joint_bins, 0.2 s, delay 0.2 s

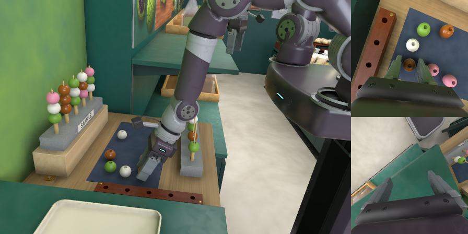R joints 54 -1 18 126 0 37 -29, 220 -404 259, 0 0 -100, 43 90 0, 94. L joints -13 45 44 83 -148 19 -10, 494 129 -8, 43 8 -90, 17 -98 0, 42. Torso joints 784. Base. Camera 393 740 450, 3 -91 -42, -99 -8 9

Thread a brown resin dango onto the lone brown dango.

128 128 128 128 128 128 128 255 128 128 127 128 129 128 127 7 128 128 128 128
